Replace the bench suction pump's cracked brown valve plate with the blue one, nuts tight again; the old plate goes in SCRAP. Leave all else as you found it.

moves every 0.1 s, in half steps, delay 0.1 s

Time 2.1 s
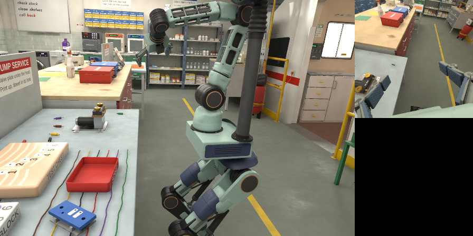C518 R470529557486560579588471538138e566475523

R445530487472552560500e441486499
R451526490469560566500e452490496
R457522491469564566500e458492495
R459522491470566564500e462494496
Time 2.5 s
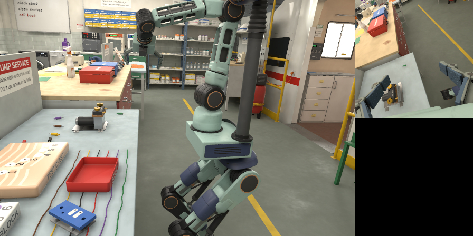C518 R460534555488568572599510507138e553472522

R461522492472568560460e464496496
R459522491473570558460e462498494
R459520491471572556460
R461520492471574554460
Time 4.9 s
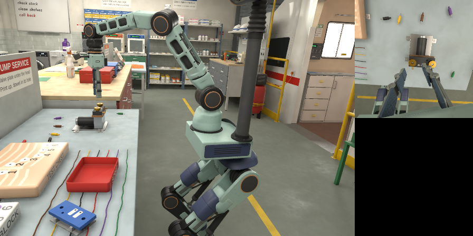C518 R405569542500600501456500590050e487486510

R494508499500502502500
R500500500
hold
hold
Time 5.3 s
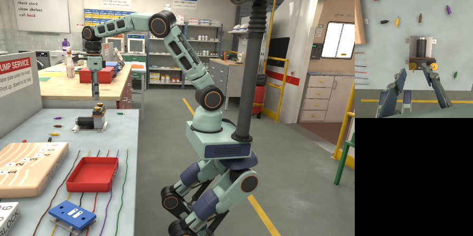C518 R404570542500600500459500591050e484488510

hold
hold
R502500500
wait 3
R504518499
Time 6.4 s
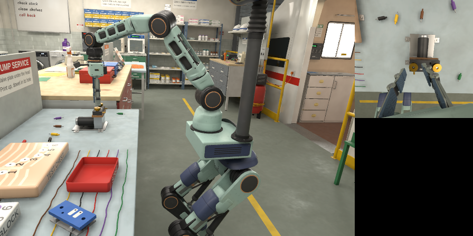C518 R406579541500600500459500591050e484488509

R500526498e491506491
R500512500
R500504500
hold
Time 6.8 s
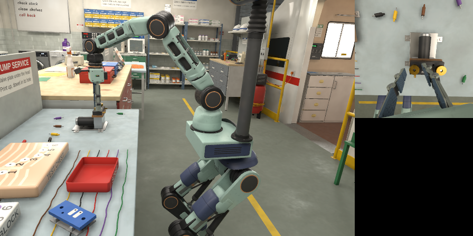C518 R406584541500600500459500591050e483489508

R500500500500500500465
hold
hold
hold
hold
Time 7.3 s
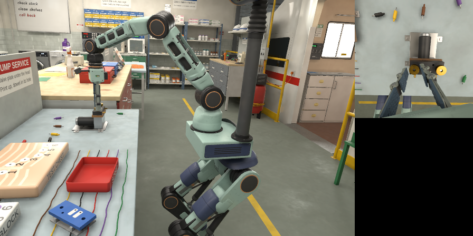C518 R406584541500600500459500591032e483489508

hold
hold
hold
R500500500500452500500
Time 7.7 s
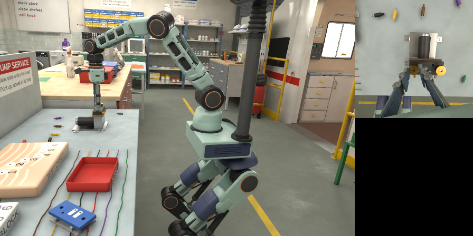C518 R406584541500600500459500591028e483489508

R500500500500404498500
R500500500502386498500
R500500498502384498500
R500500498500386498500
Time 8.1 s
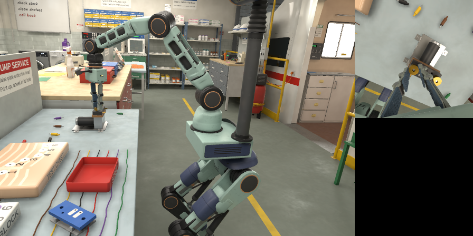C518 R406584541500600500416500554028e484488511

R502500498500386498500
R502500498500386498500
R502500498500386498500
R502500498500384498500
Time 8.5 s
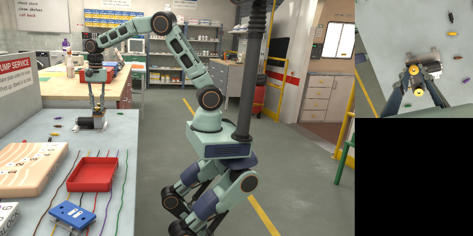C518 R406584541499600500404499471028e486486517

R502500498501386496500
R502500498503386496500
R504500499502384498500
R504500499502384498500
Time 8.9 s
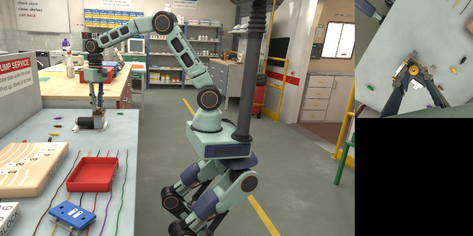C518 R405584541499600500451499413028e487486522

R504500501502386498500
R504500501502384498500
R504500501502384498500
R504500501504386499500
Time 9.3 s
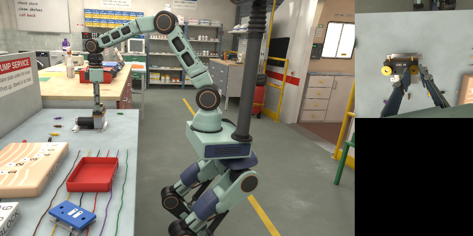C518 R405584541499600499546499411028e488486527

R504500501504388499500
R504500503502386500500
R504500503500384500500
R504500503502386500500
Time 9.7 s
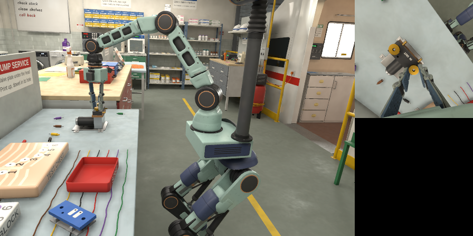C518 R406584540500600500598500478028e488486531

R502500502502388500500
R502500502502386500500
R502500502502394498500
R502500502502434498500
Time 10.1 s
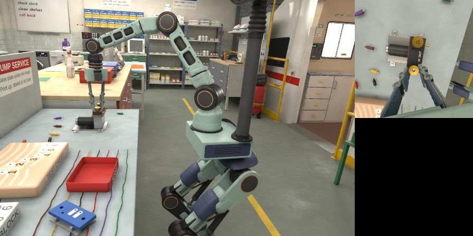C518 R406584541500600500580500560028e489487536

R502500502500478500500
hold
hold
R500500502500500500512
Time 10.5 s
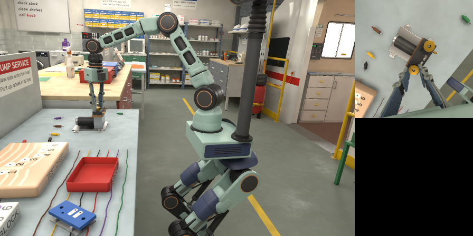C518 R406584541500600500558500581028e490487538

hold
hold
R500500498
R500500498500510500500
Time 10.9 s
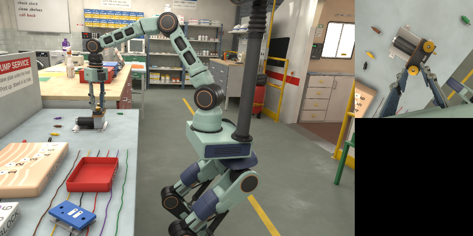C518 R406584541500600500558500582040e490487538

R500500498500550500500
R498500498500590500500
R498500498500610500500
R500500500498614500500
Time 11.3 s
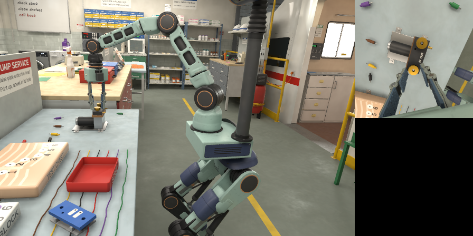C518 R406584541500600500583500555040e489487535

R500500502498614500500
R500500502498614500500
R500500500500614500500
R500500500500614500500
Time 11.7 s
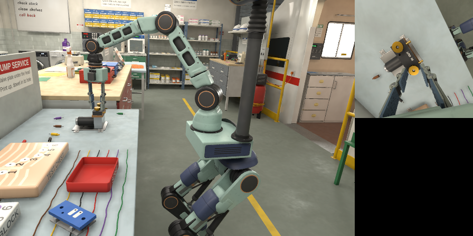C518 R406584541500600500596500472040e488486530

R500500498500614500500
R500500500498614500500
R500500500498616502500
R500500502500614502500
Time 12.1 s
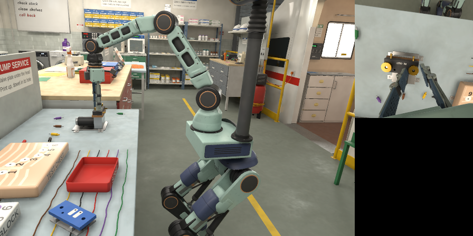C518 R406584541500600500540500408040e487486526

R500500500500612500500
R500500500498614500500
R500500500498614500500
R502500500500616500500
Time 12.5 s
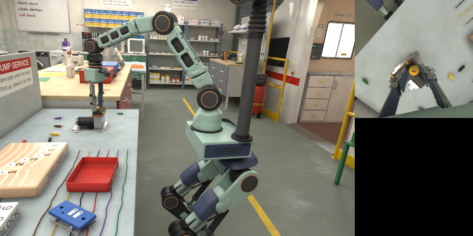C518 R406584541500600500466500406040e486486521

R500500500500614500500
R500500500500614502500
R500500500500614502500
R500500500498612502500
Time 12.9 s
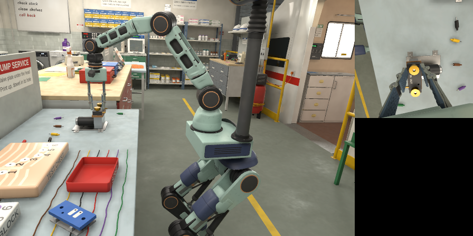C518 R406584541500600500403500477040e485487516

R500500500498614502500
R502500500500616500500
R500500498500614500500
R498500500500606502484
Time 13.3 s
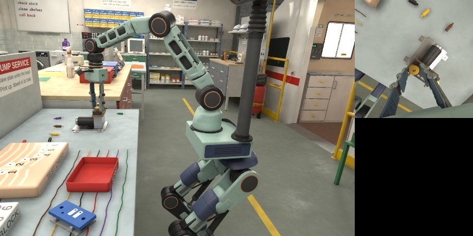C518 R406583541500600500420500560040e484488511

R500500500500566502500
hold
hold
hold
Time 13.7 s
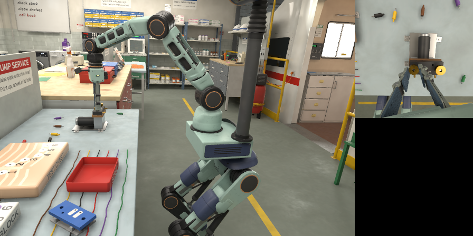C518 R406584541499600500459499591029e483489507

hold
R500500500500500500495
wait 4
R500500500500452498500
R500500500500404498500
R500500500500386498500
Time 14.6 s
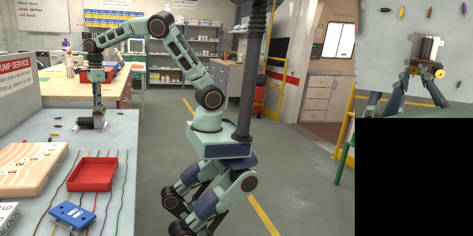C518 R406584541500600501446499584028e483489508

R500500500500386498500
R500500498500384498500
R500500498500386498500
R502500498500386498500
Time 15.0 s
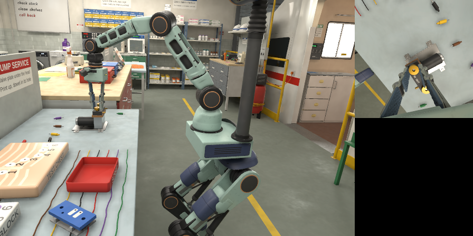C518 R406583541499600500400499502028e485487514

R502500498500386498500
R502502498500386498500
R502502498500386498500
R502502498503384496500
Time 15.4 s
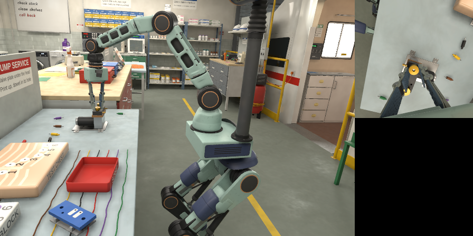C518 R406583541499600500434499425028e486486519

R502502498503386496500
R502500498500388498500
R502500500500386498500
R502500500502384498500
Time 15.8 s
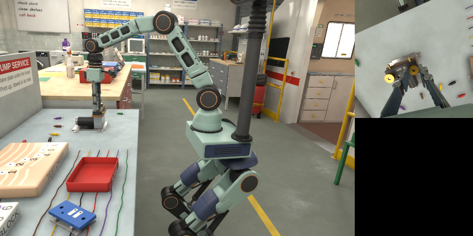C518 R406583541500600500515500401028e487486524

R502500500502384498500
R502500500502386500500
R502500500502386500500
R502500500502386498500
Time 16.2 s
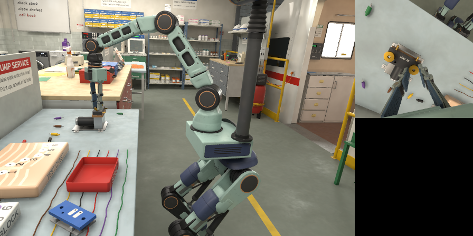C518 R406583541500600500586500448028e488486528

R502500500502386498500
R502500500500388500500
R502502500500386500500
R500502500500386498500
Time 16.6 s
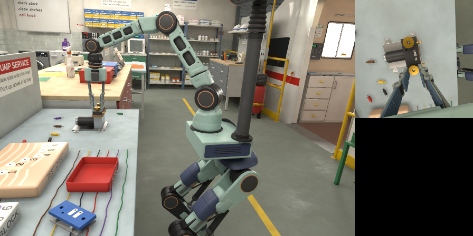C518 R406583541500600500598500522028e489487533

R500502500502394498511
R500502500500432500500
hold
hold
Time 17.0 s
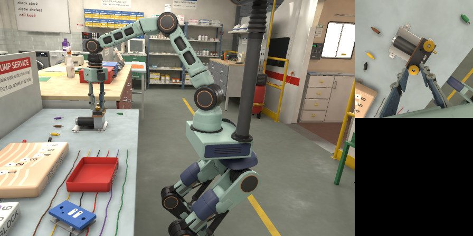C518 R406583541500600500558500581040e489487537

R500498500500508500500
R500498500500548500500
R500500500500592500500
R500500500500612500500
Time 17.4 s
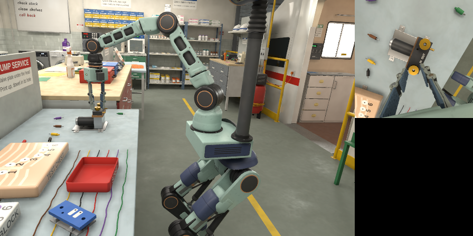C518 R406583541500600500577500564040e489487536

R500500500500614500500
R500500500498614500500
R500500500498614500500
R500500500500614500500
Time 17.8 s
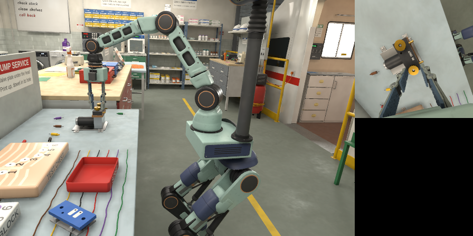C518 R406583541500600500599500483040e488487531

R500500500500616500500
R500500500500616500500
R500500500500614502500
R500500500498614502500
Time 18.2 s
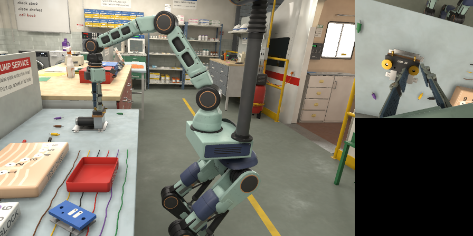C518 R406583541500600500550500413040e487486526

R500500500498614500500
R500500500500614500500
R500500500500614500500
R500498500498616502500
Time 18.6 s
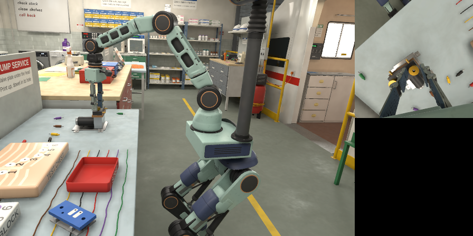C518 R406583541500600500466500406040e486486522

R500500502498616502500
R500500500500614500500
R500502500500612500500
R500500500500614500500
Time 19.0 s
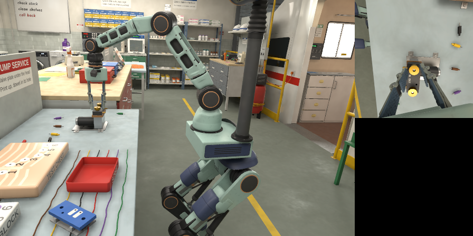C518 R406583541500600500410500456040e485487517

R502500500498616502500
R500500500498614502500
R500500500500616500500
R500500500500616500500
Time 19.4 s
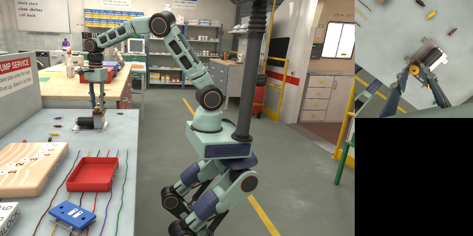C518 R406583541500600500413500550040e484488512

R500500500500606502484e497504483
R500500500500566502500
R500500500500522500500
hold
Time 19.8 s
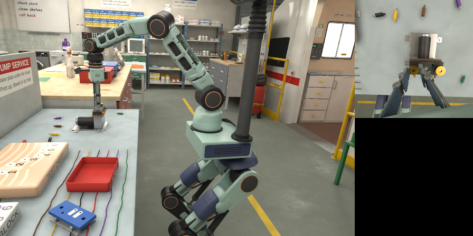C518 R406583541500600500459500591029e483489508

hold
hold
R500500500500452500500
R500500500500404498500
R500500500500386498500
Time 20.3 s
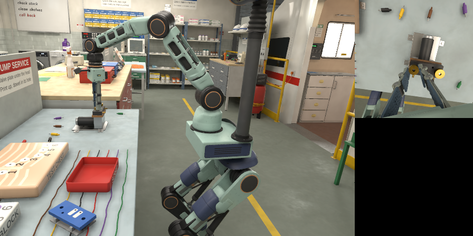C518 R406583541500600500446500584029e483488509

R500500500500386500500
R500500500500384500500
R500500498502386498500
R500500498502386498500
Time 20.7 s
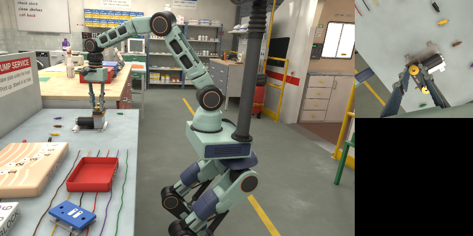C518 R406583541500600500400500502029e485487514

R500500498500386498500
R502500498498388498500
R502500498500386498500
R502500498502386498500
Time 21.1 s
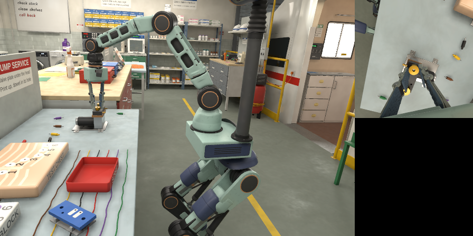C518 R406583541499600500426499433029e486486519

R502500498502384498500
R502500500500386498500
R502500500500384498500
R502500500502384498500
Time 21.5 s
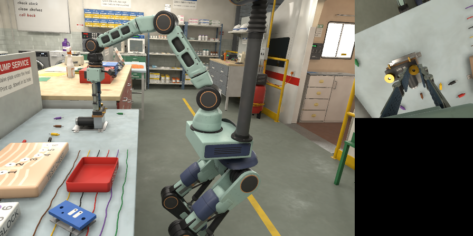C518 R406583541500600499515499401029e487486524

R502500500502386498500
R502500500502386498500
R502500500502384500500
R502500500502384500500
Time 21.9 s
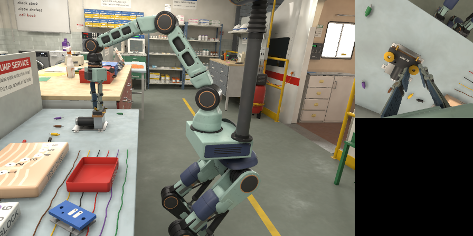C518 R406583541500600500579500439029e488486529

R502500500502386500500
R500500500502386500500
R500500500500386500500
R500500500500384498500
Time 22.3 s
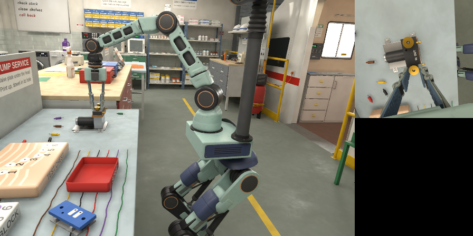C518 R406583541500600500595500532029e489487533

R500500500502396500511
R500500500500434500500
R500500500500476500500
hold
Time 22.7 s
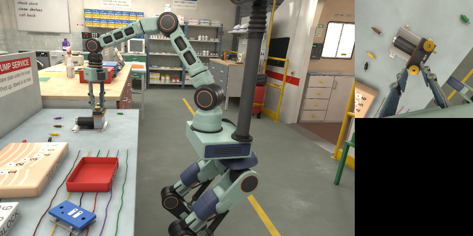C518 R406583541500600500558500581040e489487537

R500500500500508500500
R500500500500546500500
R500500500500588500500
R500500500498608500500
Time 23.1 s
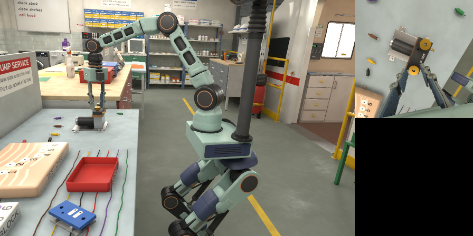C518 R406583541500600500569500572040e489487537

R500500500498610500500
R500500500500612500500
R500498500500610500500
R500500500498610500500
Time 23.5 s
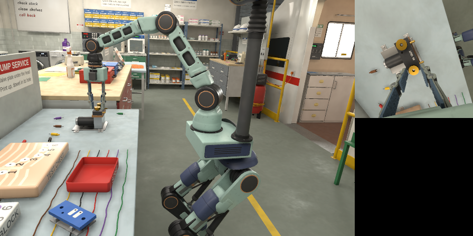C518 R406583541500600500599500487040e488487532

R500500500498610500500
R500500500500610500500
R500500500500608500500
R500500500500608502500
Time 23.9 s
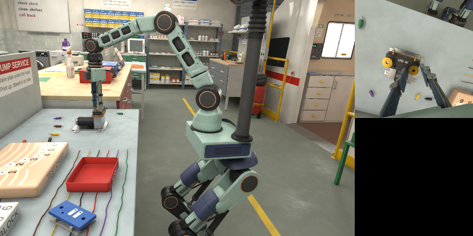C518 R406583541500600500556500417040e488486527

R500500500500608502500
R500500500498610500500
R500500500498610500500
R500500500500612500500
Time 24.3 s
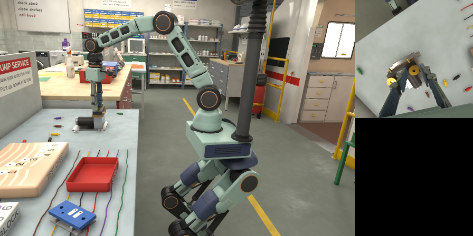C518 R406583541500600500477500403040e487486523

R500500498500610500500
R500500500498610502500
R500500502498610502500
R500500500500608500500
